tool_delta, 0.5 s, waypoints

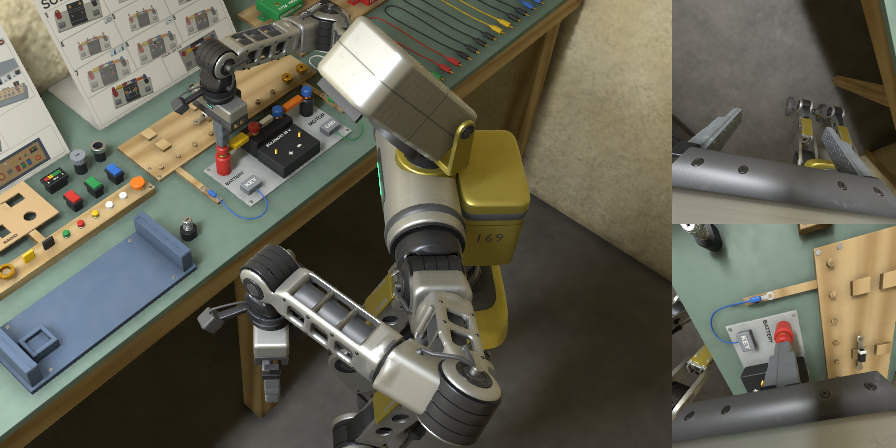R -182 1322 1330, 0 100 -1, -74 0 68, 0. L -50 1164 718, 0 100 0, -5 0 100, 110. Base. Camera 2279, 3 76 64, 100 -4 0

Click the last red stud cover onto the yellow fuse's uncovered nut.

R500500520500500500500 L500500500 B499500500
